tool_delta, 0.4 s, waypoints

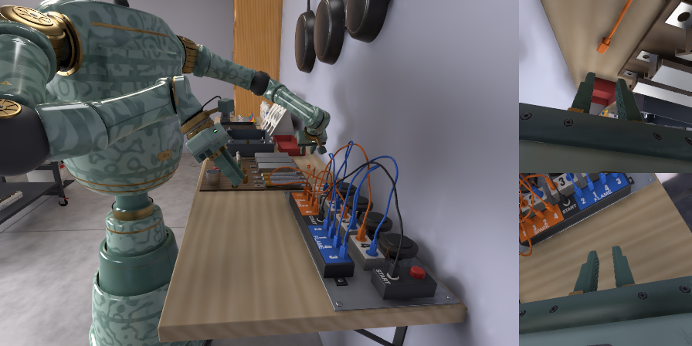R -43 222 578, 60 79 -9, -16 1 -99, 21. L 206 316 1144, 0 74 67, -99 7 -8, 30. Base. Camera 1214, 1 34 94, 100 -3 0

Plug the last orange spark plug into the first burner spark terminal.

R500500500500500500499 L526486547504482514500 B500500500
